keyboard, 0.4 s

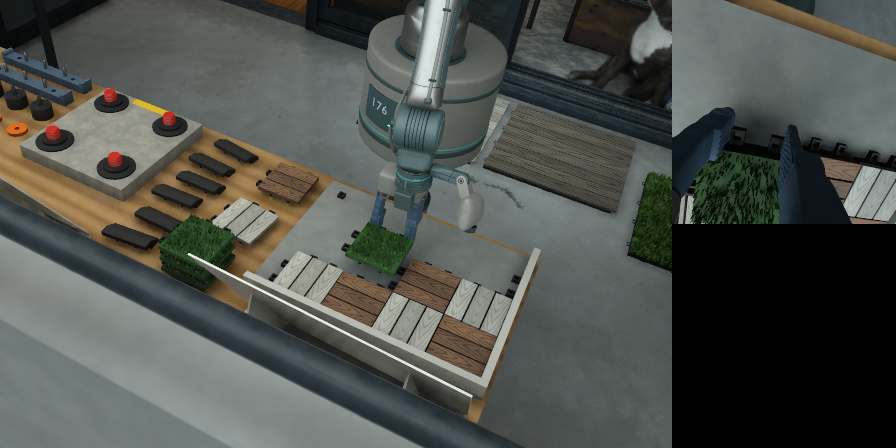R 210 861 894, 7 100 -3, 88 -8 -48, 55. Base. Camera 919, 6 68 73, 100 -8 0

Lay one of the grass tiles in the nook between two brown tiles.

> d3 f24 s8 x9
